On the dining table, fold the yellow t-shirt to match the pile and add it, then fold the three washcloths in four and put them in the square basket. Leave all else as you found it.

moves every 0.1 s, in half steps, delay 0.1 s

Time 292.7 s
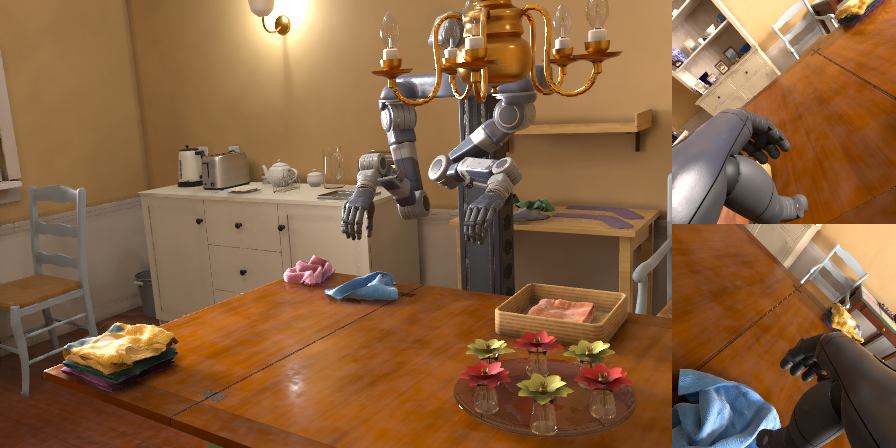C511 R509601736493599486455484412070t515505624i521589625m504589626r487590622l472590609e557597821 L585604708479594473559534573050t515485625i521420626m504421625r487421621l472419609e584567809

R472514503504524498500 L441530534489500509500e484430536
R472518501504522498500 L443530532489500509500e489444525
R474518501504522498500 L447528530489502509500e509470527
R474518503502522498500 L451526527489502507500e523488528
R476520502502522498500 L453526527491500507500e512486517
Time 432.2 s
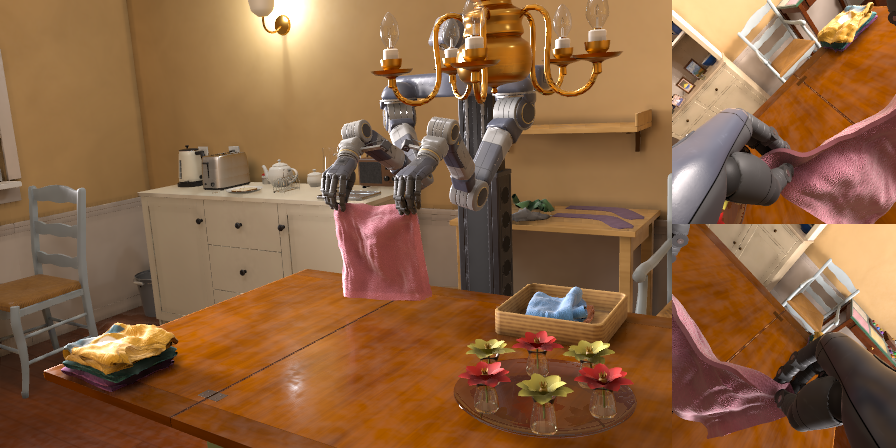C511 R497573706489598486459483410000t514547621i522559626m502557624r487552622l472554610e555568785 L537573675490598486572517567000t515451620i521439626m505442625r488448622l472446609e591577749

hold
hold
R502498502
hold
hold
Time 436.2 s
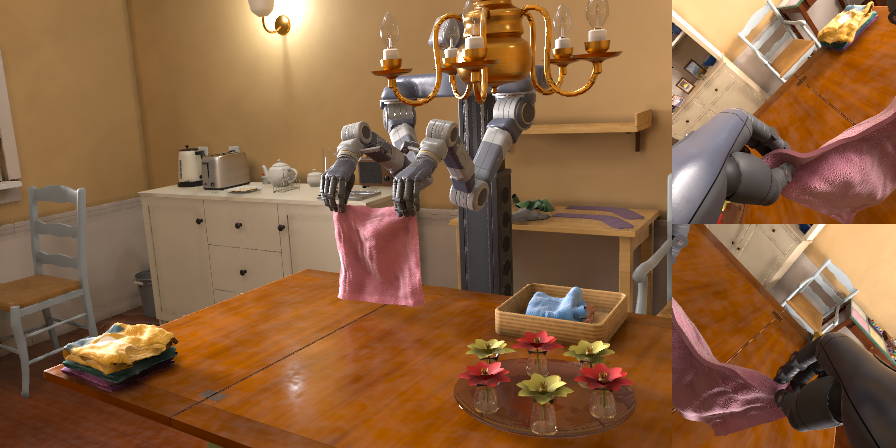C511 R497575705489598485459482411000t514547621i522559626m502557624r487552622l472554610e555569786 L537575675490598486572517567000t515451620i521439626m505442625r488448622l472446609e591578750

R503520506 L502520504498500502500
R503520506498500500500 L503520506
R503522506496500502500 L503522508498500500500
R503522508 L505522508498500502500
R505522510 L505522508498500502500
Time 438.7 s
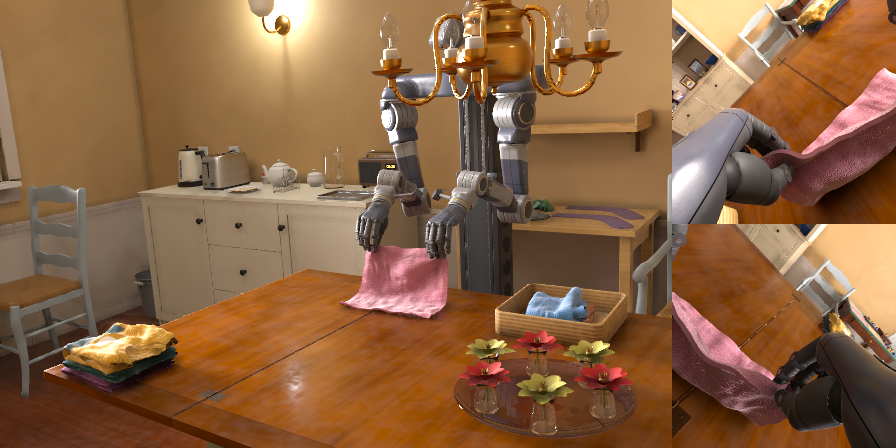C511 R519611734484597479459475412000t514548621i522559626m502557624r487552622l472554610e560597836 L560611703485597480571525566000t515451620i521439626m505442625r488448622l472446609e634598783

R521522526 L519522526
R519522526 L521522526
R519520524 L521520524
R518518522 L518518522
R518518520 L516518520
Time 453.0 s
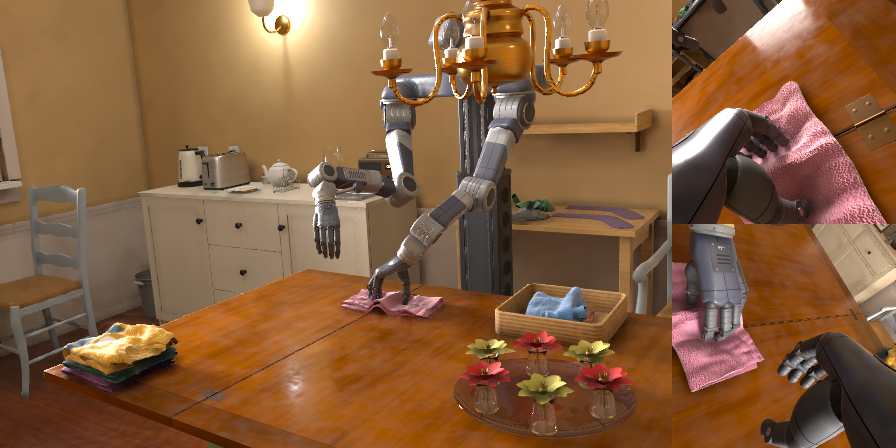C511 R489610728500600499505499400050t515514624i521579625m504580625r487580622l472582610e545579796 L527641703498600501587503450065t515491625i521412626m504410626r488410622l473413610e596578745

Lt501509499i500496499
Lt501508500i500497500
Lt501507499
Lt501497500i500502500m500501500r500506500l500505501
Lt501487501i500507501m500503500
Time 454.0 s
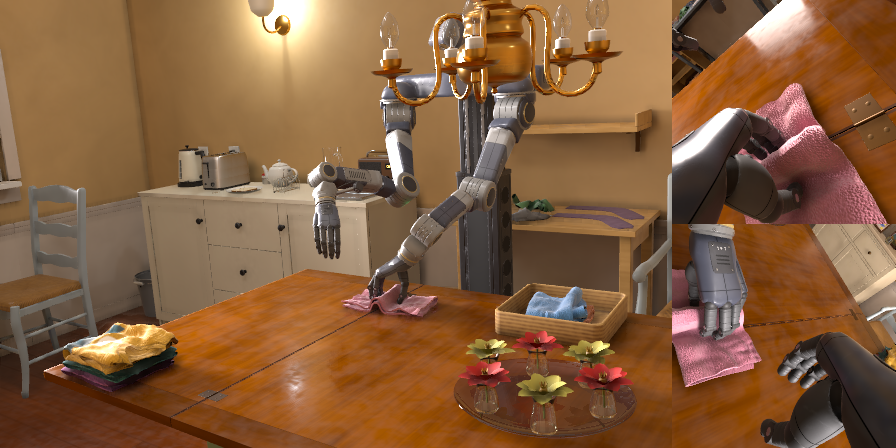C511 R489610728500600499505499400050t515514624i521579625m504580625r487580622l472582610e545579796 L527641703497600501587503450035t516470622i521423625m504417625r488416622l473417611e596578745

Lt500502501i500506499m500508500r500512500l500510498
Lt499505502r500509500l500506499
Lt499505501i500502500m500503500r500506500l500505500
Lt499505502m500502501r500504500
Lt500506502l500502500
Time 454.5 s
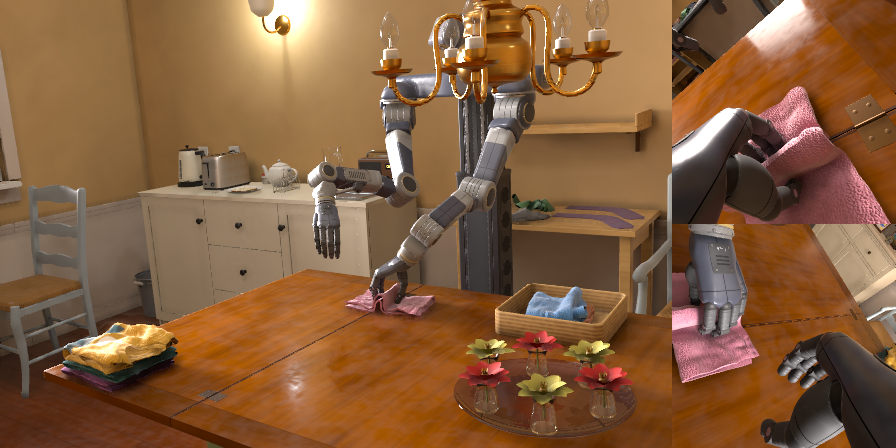C511 R489610728500600499505499400050t515514624i521579625m504580625r487580622l472582610e545579796 L526641704497600502587504450027t516470622i521429625m504426624r488430622l473429609e596578745

Lt500507502i500499501m500500501r500500499l500499500
Lt500513501i500493501m500494500r500492500l500491501
Lt500519501i500487501m500489500r500484500l500486501
Lt500519501i500486500m500488500l501486500
Lt500518500i501487499m500490500r500490499
Lt500515499i501491499m500493500l500495499
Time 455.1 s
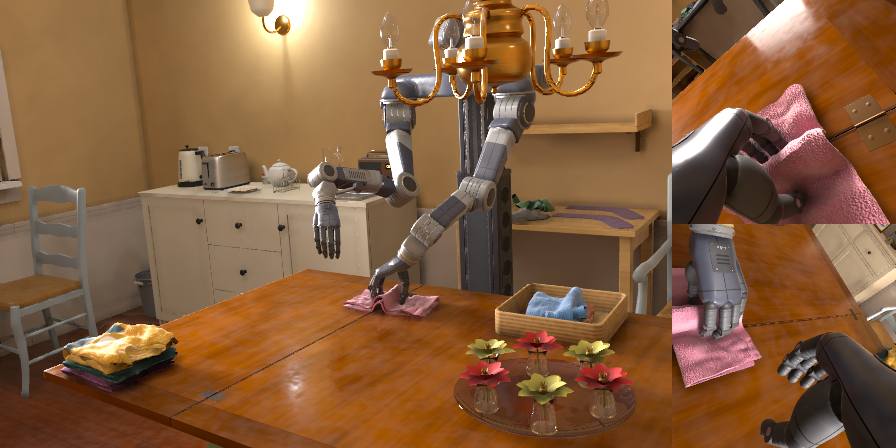C511 R489610728500600499505499400050t515514624i521579625m504580625r487580622l472582610e545579796 L527641703497600501587503450050t515483624i521419626m504417625r488418622l472416610e596578745

Lt500513499i501494499
Lt500508499i500498500m500499500r500501500l499499500
Lt501498501i500502501r500504500l500503500
Lt501480500i499511501m500505500l500505500
Lt503464495i499520499m500509499
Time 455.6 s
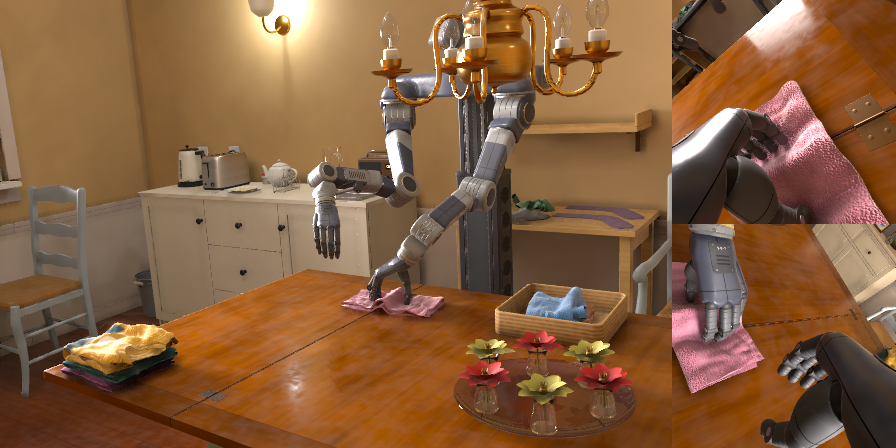C511 R489610728500600499505499400050t515514624i521579625m504580625r487580622l472582610e545579796 L527641703497600501587503450069t514496623i521411625m504412625r488415621l472412610e596578745

Lt504453489i499525497m500513499
Lt504463487i500523495m500515498r500507500l500506500
L504506504t501484495i500516497m500513499r500512500l500511500
Lt499501502i500510499m500509500r500514500l500513500
Lt498508504i500506500m500504501r500510500l500510500
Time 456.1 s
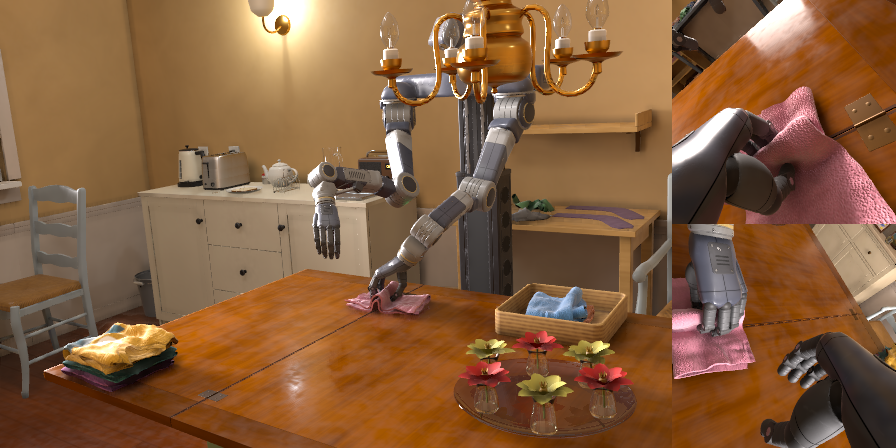C511 R489610728500600499505499400050t515514624i521579625m504580625r487580622l472582610e545579796 L527641703497600502587503450009t518454617i521432624m504428623r488424621l472422609e596578745

Lt498508504i500504500r500506500l500506500
Lt498512504i500498500m500497501r500499501l500499500
Lt498520504i500490501m500491501r500490501l500490500
Lt499524503i500485501m500488501r500487500l500485500
Lt499522502i500485501m500488501r500487499
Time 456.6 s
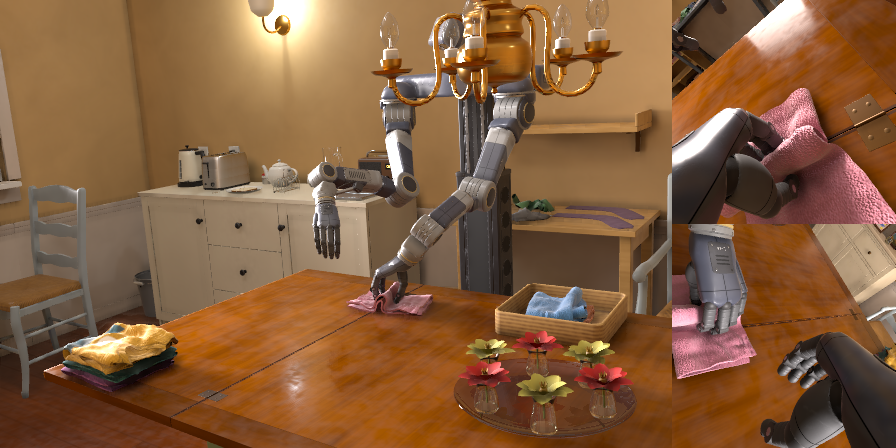C511 R489610728500600499505499400050t515514624i521579625m504580625r487580622l472582610e545579796 L527641703497600502587503450021t516467622i521433624m504429624r488430622l472428610e596578745

Lt500519501i501487500m500491501
Lt500515500i501491500r500497500
Lt501512500
Lt501507500i500499500m500500501r500502500l500501500
Lt501489500i500504500m500501500r500505500l500504500
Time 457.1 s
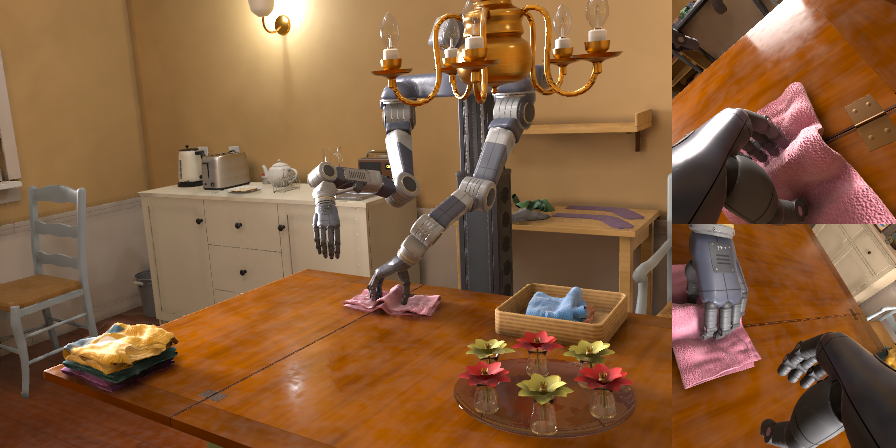C511 R489610728500600499505499400050t515514624i521579625m504580625r487580622l472582610e545579796 L527641703497600501587503450059t515490624i521416625m504417625r487418622l472417610e596578745

Lt502471496i499513499m500506499r500504500
Lt504455488i499522497m500511497
Lt505455482i499525495m500514497r500502500l500502500
Lt503475490m500512498r500506500l500506500
Lt500495499i500511498m500508500r500509500l500509500
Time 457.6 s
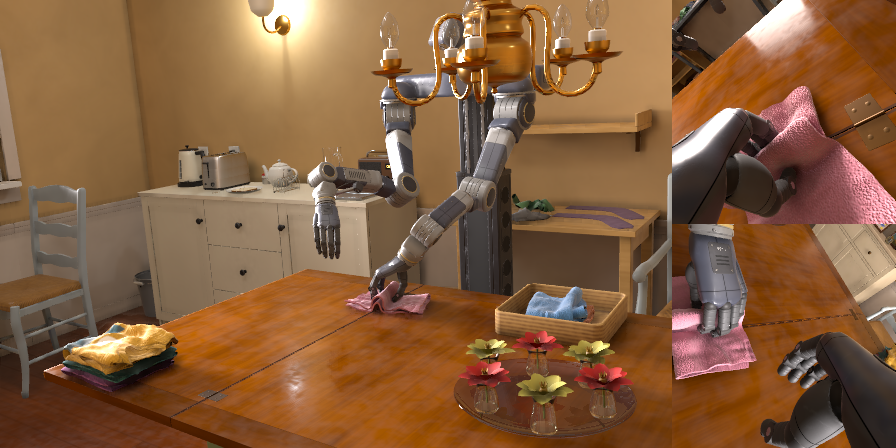C511 R489610728500600499505499400050t515514624i521579625m504580625r487580622l472582610e545579796 L527641703497600501587503450010t517454616i520432624m504427623r488423621l472421609e596578745

Lt500499502i500509499m500505501
Lt499507504i500504500m500501501r500502500l500502500
Lt498519506i500497501m500496501r500496500l500495500
Lt498526506i501492501m500494501r500493500l500493500
Lt498524504i501491501m500493501
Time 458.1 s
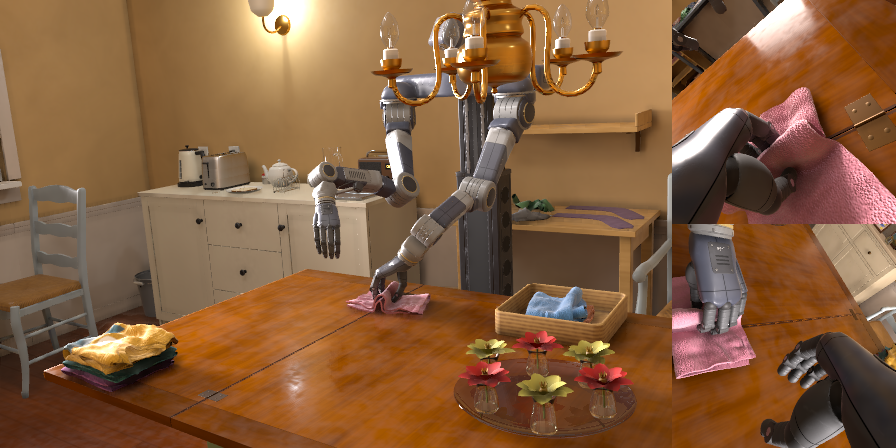C511 R489610728500600499505499400050t515514624i521579625m504580625r487580622l472582610e545579796 L527641703497600502587504450014t517460621i520433624m504431624r488429622l472427610e596578745

Lt499520502i501490501m500493502
Lt499516501i500492501
Lt499513500m500496501
Lt500508500i500499500m500499500r500502500l500501500
Lt501492500i500503500m500502500r500506500l500505500
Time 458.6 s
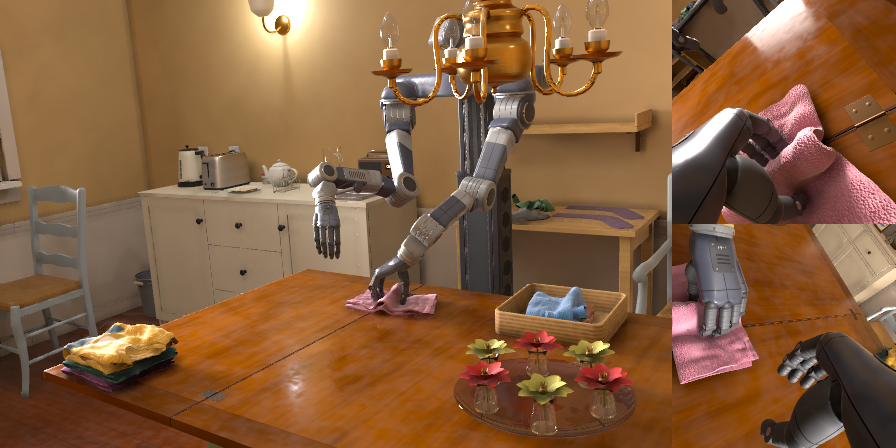C511 R489610728500600499505499400050t515514624i521579625m504580625r487580622l472582610e545579796 L527641703497600501587503450047t514485624i521423626m504423625r487424622l472422610e596578745

Lt502477497i500510498m500506499
Lt504461490i499519496m500510498
Lt505455481i499524493m500513496
Lt503473488i499517495m500511497r500504500l500504500
Lt501489496i500510498m500506499r500505500l500506500
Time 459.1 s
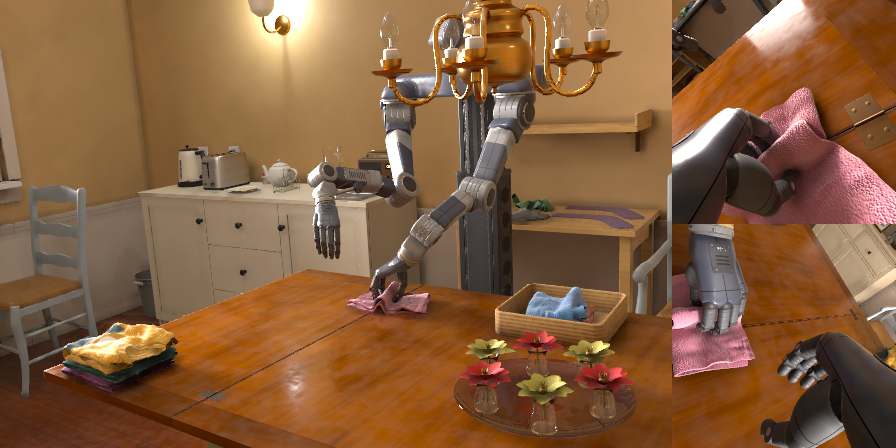C511 R489610728500600499505499400050t515514624i521579625m504580625r487580622l472582610e545579796 L527641703497600501587503450008t517457619i521435623m504432623r488430621l472427610e596578745

Lt501494498i500509498m500504500
Lt500500501i500505500m500502501r500501500l500501500
Lt499512504i500499501m500498501r500497500l500497500
Lt498519505i500495502m500496502r500495500l500495500
Lt499519504i501494501m500495501
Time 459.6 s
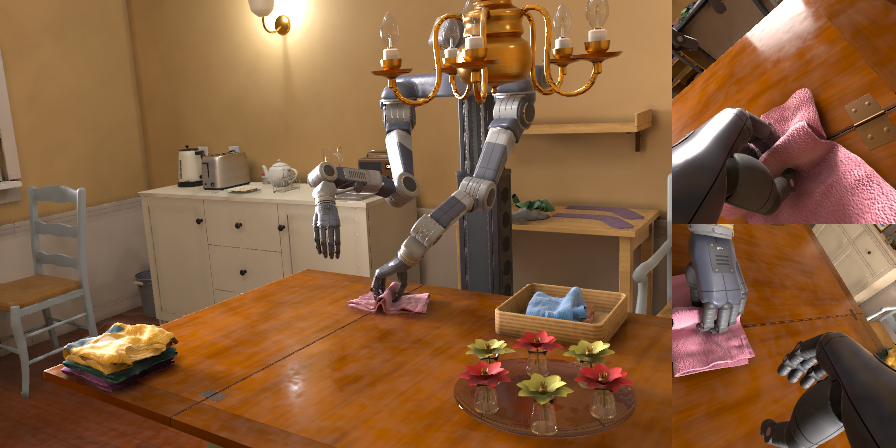C511 R489610728500600499505499400050t515514624i521579625m504580625r487580622l472582610e545579796 L527641703497600502587504450011t516460621i520435624m504434624r488433622l472431610e596578745

Lt499516502i501493501
Lt499513502i501493501m500496502
Lt500511501m500497501
Lt500503501i500498501m500498501r500503500l500503500
Lt501490498i500504499m500501499r500506500l500505500
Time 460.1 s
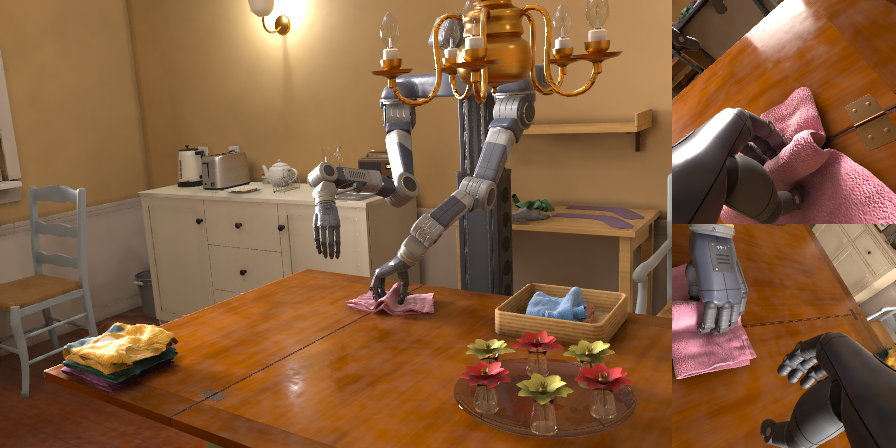C511 R489610728500600499505499400050t515514624i521579625m504580625r487580622l472582610e545579796 L527641703497600501587503450034t515478624i521430625m504430625r487429622l472428610e596578745

Lt502480496i499509498m500504499
Lt503471491i499514496m500507498
Lt502479493
Lt501492498i500507499m500504500r500503500l501503500
Lt500498500i500504500m500502500
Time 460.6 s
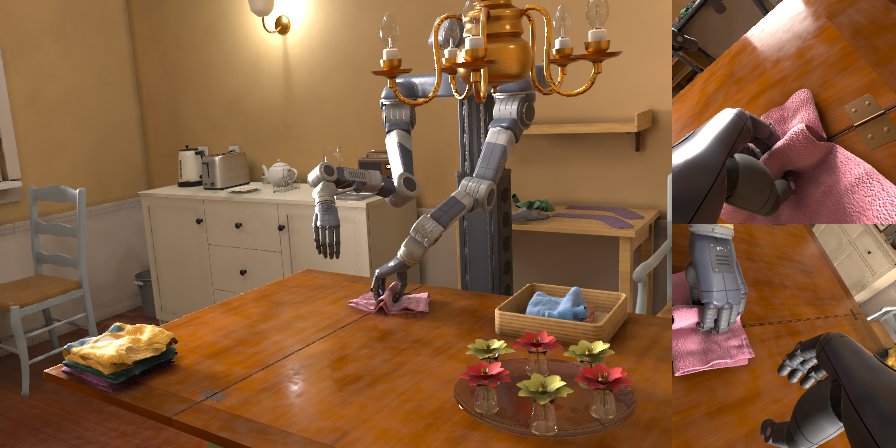C511 R489610728500600499505499400050t515514624i521579625m504580625r487580622l472582610e545579796 L527641703497600502587503450009t516460620i521437624m504434623r488435622l472432610e596578745

Lt500500501i500503500m500502501r500503500l500503500
Lt500500501r500503500l500503500
Lt500501501i500502500
Lt500499500i500503500m500502500
Lt501492497i500507498m500504499r500502500l500502500
Lt501487495i500510497m500505498
Lt502479491i500514495m500507498
Lt503474487i499517494m501508497
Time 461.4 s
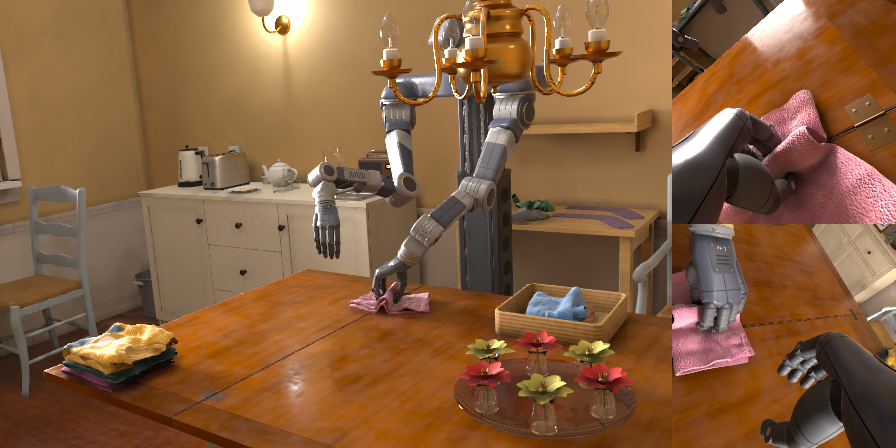C511 R489610728500600499505499400050t515514624i521579625m504580625r487580622l472582610e545579796 L527641703497600502587503450009t516461622i521438624m504437624r487440622l473439610e596578745

Lt504468481i499521491m501510496r500501500
Lt505467481i499522491m501511496r500502500l500501500
Lt505467480i499523490m500511496
Lm500512496r500502500l500502500
Lt504467480r500502500
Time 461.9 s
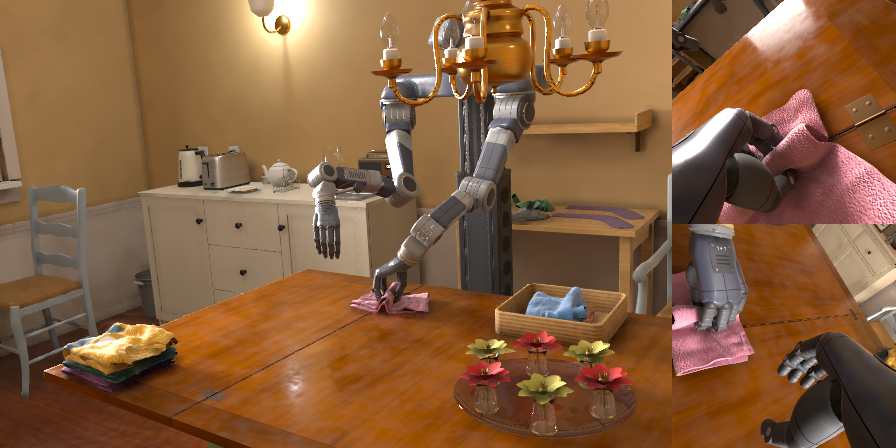C511 R489610728500600499505499400050t515514624i521579625m504580625r487580622l472582610e545579796 L527641703497600501587504450004t517458621i525440624m505438624r488442622l472440610e596578745

Li492521492m500512496l500502500
Lt504466479m500513495r500502500
Lt504465479i492521491l500502500
Li494523489m500513495r500503500
Ll500502500
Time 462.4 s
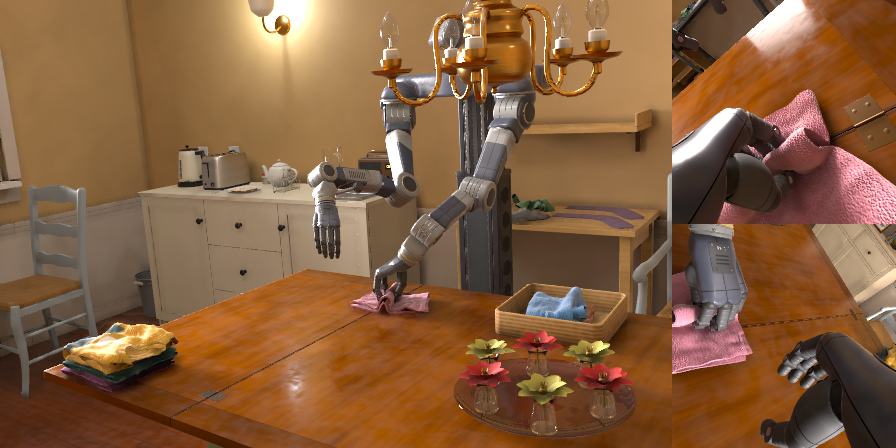C511 R489610728500600499505499400050t515514624i521579625m504580625r487580622l472582610e545579796 L527641704497600502587504450003t516458621i525441625m504439624r487444622l472443610e596578745

Lt506464478m501514495
Lr500502499
Li494524489
L504504504
L504502504m501514494l500501500
L504498504r500502500
L504492502t506463477i496525488
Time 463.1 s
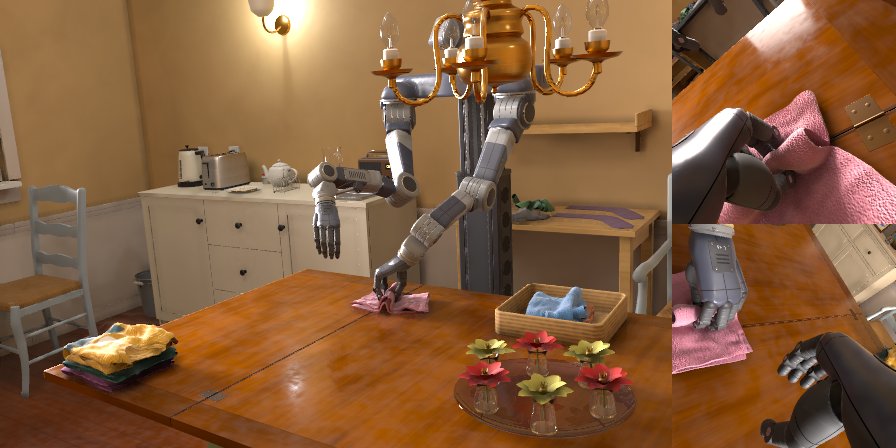C511 R489610728500600499505499400050t515514624i521579625m504580625r487580622l472582610e545579796 L527641704497600502587503450003t515458622i524441625m504440625r487445622l472445610e596578745

L502488502
L502482504
L502478504i498526488
L502476502
L500472502
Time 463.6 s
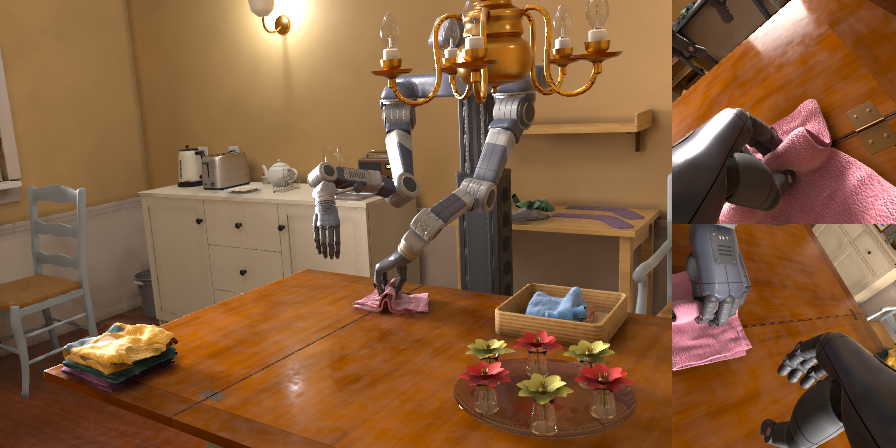C511 R489610728500600499505499400050t515514624i521579625m504580625r487580622l472582610e545579796 L527637704498600502587503450003t515458622i521440625m504440625r487446622l472445610e596579746

L500468502500498502500e492498505
L502462502
L504458500502498502500
L504454500502498504500
L506452499502496504500m500515494
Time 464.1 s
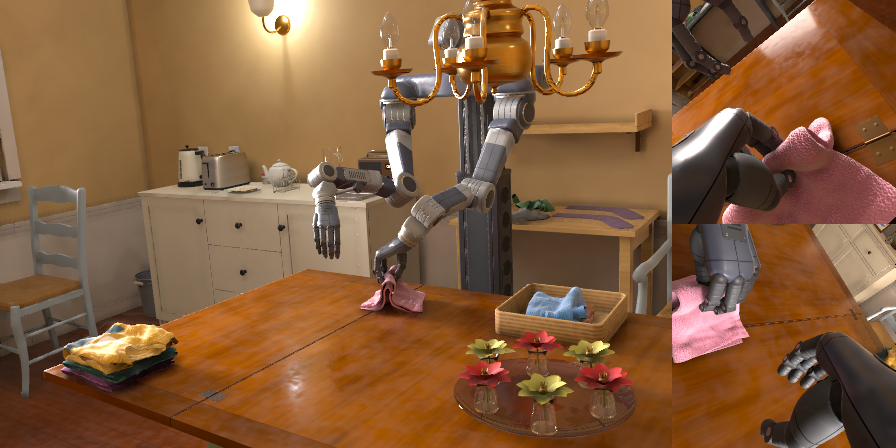C511 R489610728500600499505499400050t515514624i521579625m504580625r487580622l472582610e545579796 L527627703496600503587505451003t515458622i522440625m504439625r487446622l472445610e596579747

L506454501502494504500
L506456499503492506500
L506458497505488510500r500502499l500501500
L508460495505486512500i498527488
L510462495503486510500
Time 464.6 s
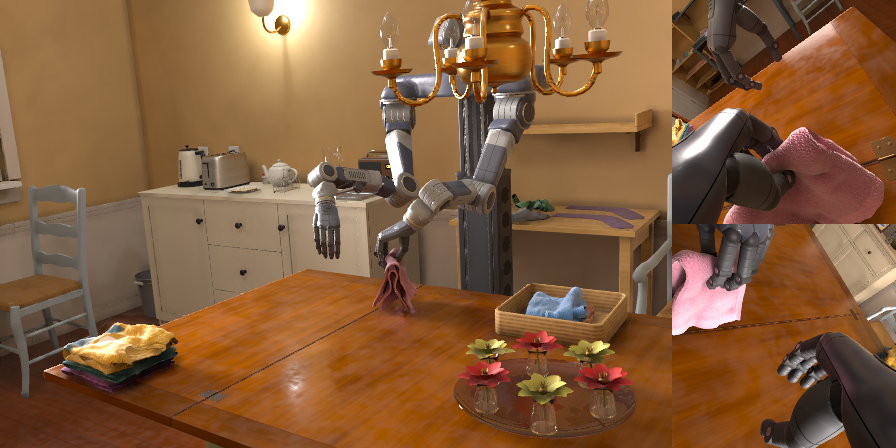C511 R489610728500600499505499400050t515514624i521579625m504580625r487580622l472582610e545579796 L528615703489599505590512459003t514458622i522440626m502440626r487446622l472446610e597581749

L510464495505486510500
L509466493505488510500t508462477i498527487m502515493
L509468493503490510500
L510472495503490508500r501502500
L508478495503492506500m502516493l500501500
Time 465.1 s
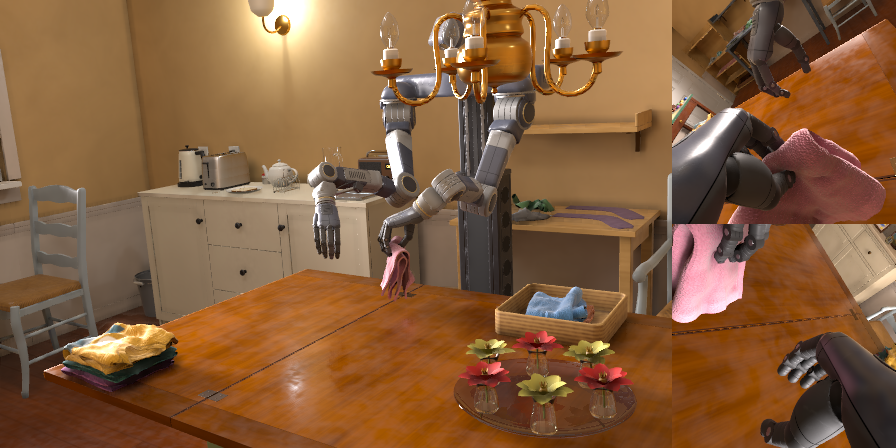C511 R489610728500600499505499400050t515514624i521579625m504580625r487580622l472582610e545579796 L530605701479597507593522470002t514457622i522441626m502440626r487446622l472446610e598583750

L504488498t507462476
hold
Li497528487r500502499
hold
hold
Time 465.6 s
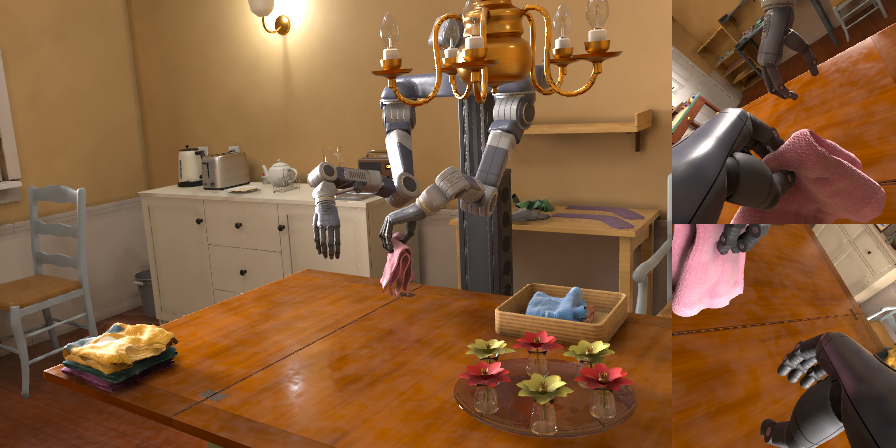C511 R489610728500600499505499400050t515514624i521579625m504580625r487580622l472582610e545579796 L531603700477597507593524473002t514457622i522441626m502440626r487447622l472447610e598583751

Lr500502499
Lm503516493
hold
hold
hold
Lm502517492
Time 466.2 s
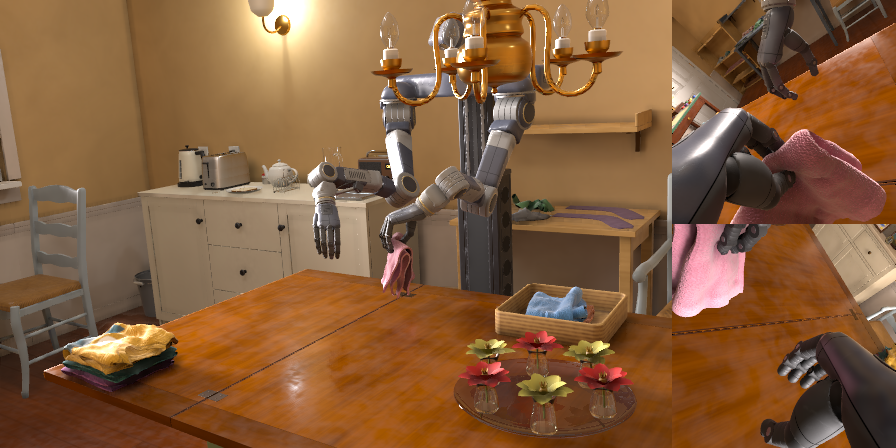C511 R489610728500600499505499400050t515514624i521579625m504580625r487580622l472582610e545579796 L531603700477597507593524473002t514458622i522441626m503440626r487447622l472447610e598583751

hold
hold
hold
hold
L510494497500494502500
L517490490501490506500
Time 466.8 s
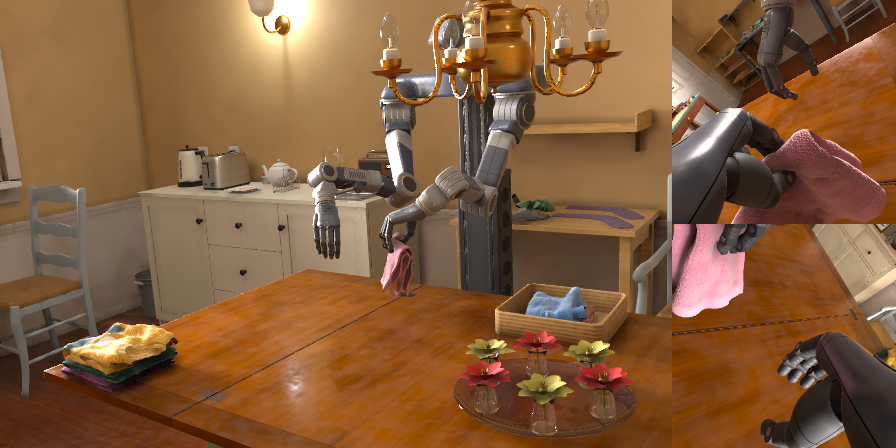C511 R489610728500600499505499400050t515514624i521579625m504580625r487580622l472582610e545579796 L531603700477597507593524473002t514458622i522441626m505440626r487447622l472447610e598583751

L521488486501488506500
L523488486501488506500
L524486483501486508500
L528486481501484508500
L532486479501484508500
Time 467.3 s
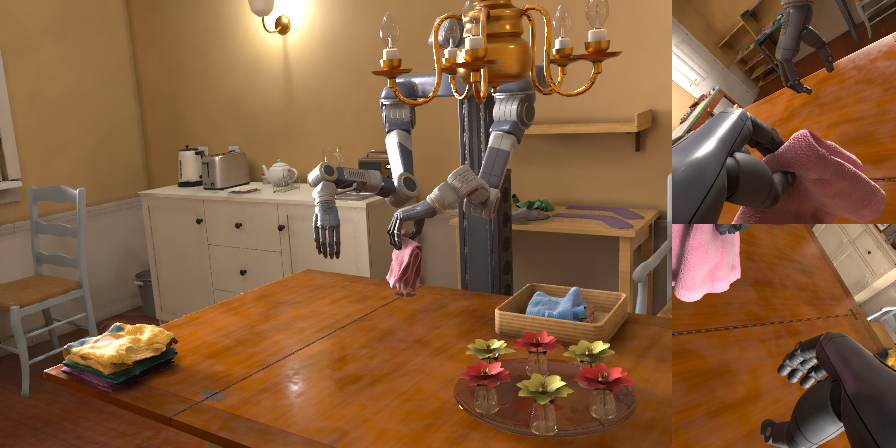C511 R489610728500600499505499400050t515514624i521579625m504580625r487580622l472582610e545579796 L536600696470595505594530484002t514458622i522441626m505440626r487447622l472447610e601585752

L534486476501484510500
L534486474501482510500
L537488474501480510500
L539486472499480510500
L541486470499480510500e504504504
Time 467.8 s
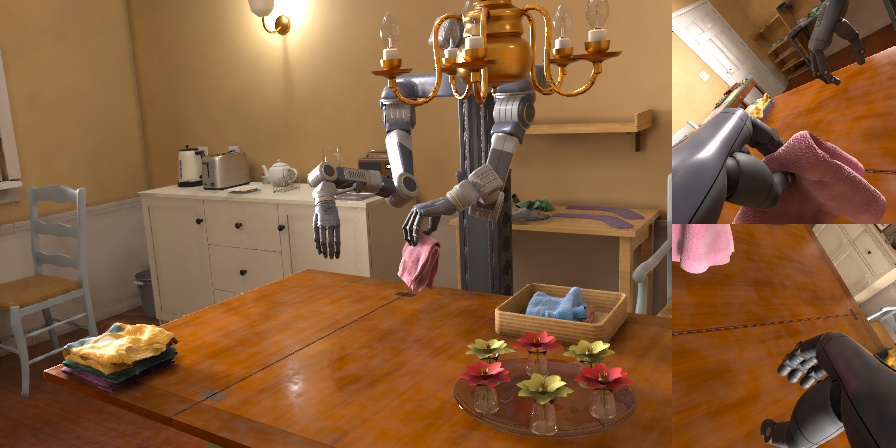C511 R489610728500600499505500400050t515514624i521579625m504580625r487580622l472582610e545579796 L545597688461592500592539500002t514457622i522441626m505440627r487447622l472447610e605588754

L545488467499478510500
L547488467499476510500r501503499
L550486463499476510500
L554486460497474508500
L556488458495472509500
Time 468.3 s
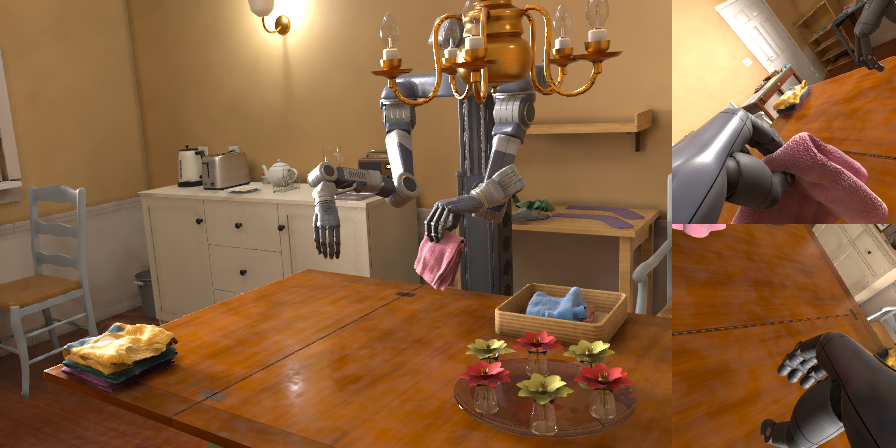C511 R489610728500600499505499400050t515514624i521579625m504580625r487580622l472582610e545579796 L557594678454588490586548518002t513457622i522441626m505440627r487447622l472447610e608589755

L558488456497474508500t508462476l500501500
L560488456497474508500
L558490456497472508500
L558494458497472508500
L556496460495474509500e500500498
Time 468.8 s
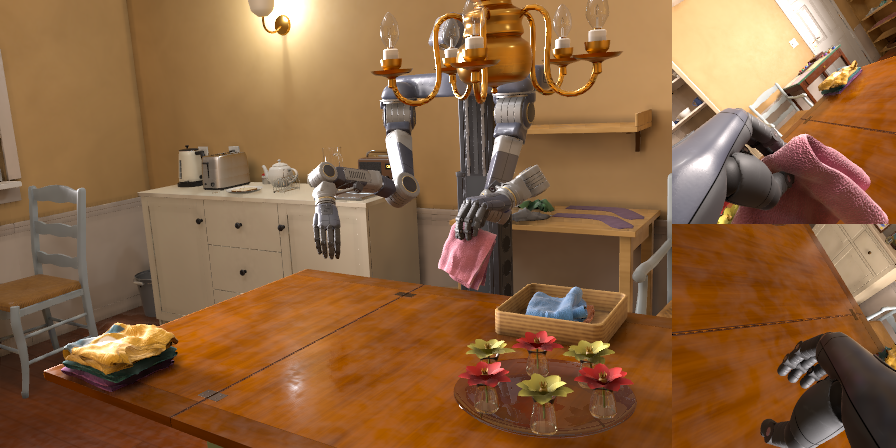C511 R489610728500600499505500400050t515514624i521579625m504580625r487580622l472582610e545579796 L573591665451584475574555538002t513457622i522442626m505439627r487447623l472448610e611590755

L554498460495476507500
L552500462496478504500
R500498502 L554500462496478504500
L552500462496480502500
L551500465496480502500
